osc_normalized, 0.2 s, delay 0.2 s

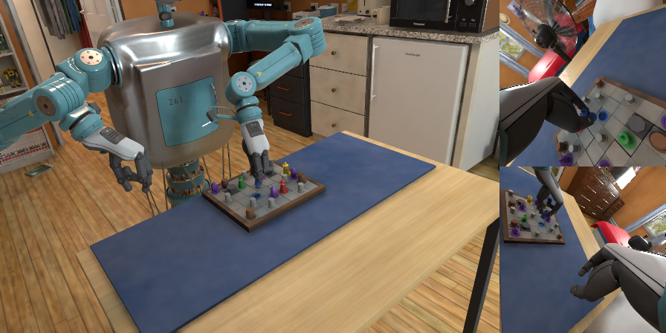R 512 -311 947, 0 0 -100, 79 62 0, 12, tips 15 28 124, 15 67 126, 7 43 74. L 534 -20 859, 0 0 -100, -97 24 0, 3, tips 15 -33 124, 16 -57 126, 6 -44 66. Base. Camera 1234 -482 1341, -74 47 -48, 58 81 -11

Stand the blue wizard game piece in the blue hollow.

[0.000, 0.000, 0.000, 0.000, 0.000, 0.000, 0.74, 0.000, 0.000, 0.000, 0.000, 0.000, 0.000, 0.000, 0.000, 0.000, 0.001, -0.007, -0.023, 0.000, 0.000, 0.000, 0.99, 0.000, 0.000, 0.000, 0.000, 0.000, 0.000, 0.000, 0.000, 0.000, 0.000, 0.000, 0.000]
